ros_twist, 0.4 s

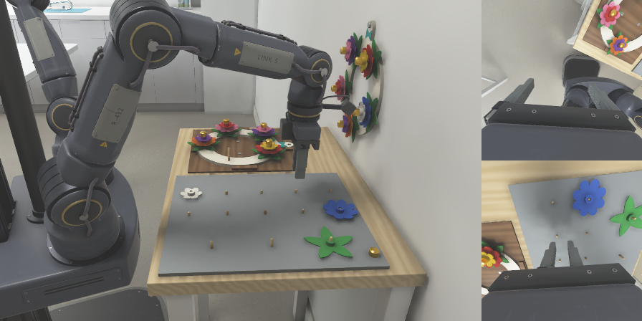R 511 -257 76, 0 0 -100, -31 -95 0, 23. L 299 278 252, 0 0 -100, 0 -100 0, 110. Base. Camera 127 -875 473, 33 82 -47, 93 -37 1

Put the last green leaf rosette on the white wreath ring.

right_twist: {linear: {x: -0.030, y: -0.236, z: -0.021}, angular: {x: 0.00, y: 0.00, z: 0.00}}
right_gripper: {position: 0.023}
left_twist: {linear: {x: 0.000, y: -0.001, z: 0.000}, angular: {x: 0.00, y: 0.00, z: 0.00}}
left_gripper: {position: 0.110}
cmd_vel: {linear: {x: 0.000, y: 0.000}, angular: {z: 0.000}}
